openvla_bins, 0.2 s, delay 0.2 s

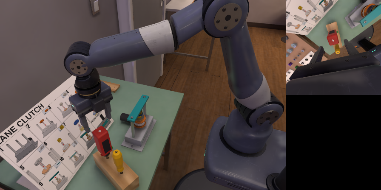R -143 84 625, 4 77 64, 73 -45 50, 70. Base. Camera 1533, -3 -77 -64

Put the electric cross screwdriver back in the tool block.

done
